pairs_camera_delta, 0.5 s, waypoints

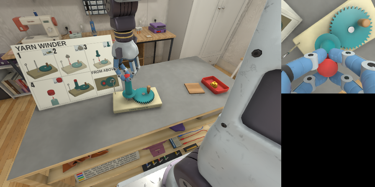R -55 -75 487, 0 72 70, 93 25 -26, 1, tips 19 -9 147, 18 9 146, -18 8 146, -18 -9 146. Camera 451, 0 -72 -69

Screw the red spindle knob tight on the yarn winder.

position x=+1 y=+0 z=+0 rotation rx=+0.0 ry=+17.3 rz=+17.1 grip=+15 thumb thumb_x=-1 thumb_y=-9 thumb_z=+0 index index_x=+0 index_y=+9 index_z=+0 middle middle_x=+0 middle_y=+9 middle_z=+0 ring ring_x=+0 ring_y=-9 ring_z=+0
